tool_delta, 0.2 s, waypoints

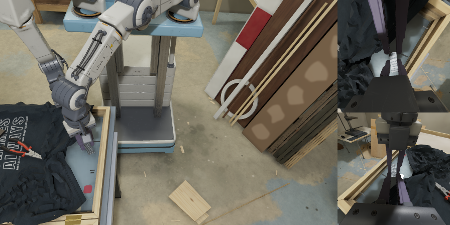R -232 648 436, 48 50 -73, -84 2 -54, 14. L -205 672 393, -1 100 1, 81 0 58, 20. Camera 702, 8 77 63, 99 -10 0

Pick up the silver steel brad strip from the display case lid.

R502499500501501511500 L501500496500500482499
